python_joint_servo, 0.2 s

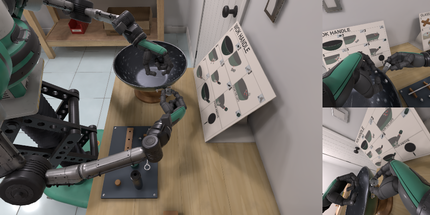R joints 3 25 4 96 102 -55 27, 495 -175 157, 4 100 5, 96 -2 -27, 11, tips 15 29 124, 15 64 125, 7 45 63, -10 43 56, -22 42 51. L joints 56 27 -65 106 41 -51 61, 481 -108 180, -5 -55 -84, -93 33 -15, 8, tips 17 -30 107, 18 -63 108, 6 -43 74, -10 -40 66, -21 -39 60. Torso joints 304. Base. Camera 341 -603 646, 17 60 -78, 96 -29 -1
right.servo_j([0.052, 0.443, 0.067, 1.676, 1.783, -0.954, 0.476])
right.gripper.move(0.011)
right.move_thumb(0.015, 0.029, 0.124)
right.move_index(0.015, 0.064, 0.125)
right.move_middle(0.007, 0.045, 0.063)
right.move_ring(-0.010, 0.043, 0.056)
right.move_little(-0.022, 0.042, 0.051)
left.servo_j([0.973, 0.477, -1.127, 1.848, 0.721, -0.888, 1.066])
left.gripper.move(0.008)
left.move_thumb(0.017, -0.030, 0.107)
left.move_index(0.018, -0.063, 0.108)
left.move_middle(0.006, -0.043, 0.074)
left.move_ring(-0.010, -0.040, 0.066)
left.move_little(-0.021, -0.039, 0.060)
torso.move(0.304)
base.move(0.000, 0.000, 0.000)

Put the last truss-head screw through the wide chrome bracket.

right.gripper.move(0.000)
right.move_thumb(0.020, 0.066, 0.108)
right.move_index(0.022, 0.027, 0.107)
right.move_ring(-0.011, 0.043, 0.055)
right.move_little(-0.021, 0.041, 0.052)
left.servo_j([1.039, 0.460, -1.169, 1.822, 0.786, -0.878, 0.909])
left.move_thumb(0.018, -0.030, 0.107)
left.move_ring(-0.010, -0.041, 0.066)
left.move_little(-0.021, -0.039, 0.059)
